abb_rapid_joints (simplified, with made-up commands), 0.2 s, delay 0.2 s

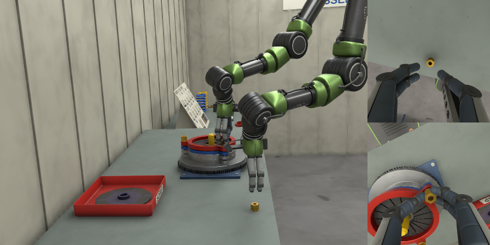R joints -38 34 46 -20 -108 -35, 523 92 129, 5 10 -99, 29 95 11, 11, tips 0 -13 144, 12 12 145, -12 17 146. L joints 37 6 79 31 -102 64, 425 420 80, -1 8 -100, 15 -99 -8, 34, tips 0 26 146, 12 -26 146, -12 -25 146. Torso joints 841. Base. Camera 437 1609 519, 15 -97 -20, -99 -14 -6
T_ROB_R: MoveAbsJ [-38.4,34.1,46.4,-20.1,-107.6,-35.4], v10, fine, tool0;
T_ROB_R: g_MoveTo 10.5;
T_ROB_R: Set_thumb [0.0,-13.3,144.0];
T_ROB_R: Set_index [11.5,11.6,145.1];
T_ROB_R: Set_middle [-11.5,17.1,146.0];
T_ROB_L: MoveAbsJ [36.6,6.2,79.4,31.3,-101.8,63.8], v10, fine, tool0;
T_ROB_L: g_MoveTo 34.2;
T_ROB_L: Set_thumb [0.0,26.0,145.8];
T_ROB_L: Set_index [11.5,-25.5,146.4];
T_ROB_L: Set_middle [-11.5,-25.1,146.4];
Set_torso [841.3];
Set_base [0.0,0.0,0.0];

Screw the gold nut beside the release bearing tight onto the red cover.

T_ROB_R: MoveAbsJ [-33.7,36.8,41.8,13.3,-110.0,25.5], v800, fine, tool0;
T_ROB_R: g_MoveTo 0.0;
T_ROB_R: Set_thumb [0.0,2.7,137.0];
T_ROB_R: Set_index [11.5,1.6,141.1];
T_ROB_R: Set_middle [-11.5,-2.8,137.0];
T_ROB_L: MoveAbsJ [36.5,6.1,79.6,31.3,-101.8,63.9], v10, fine, tool0;
T_ROB_L: g_MoveTo 34.0;
T_ROB_L: Set_thumb [0.0,25.5,145.5];
T_ROB_L: Set_index [11.5,-25.7,146.7];
T_ROB_L: Set_middle [-11.5,-25.7,146.3];
Set_base [0.2,0.0,0.0];
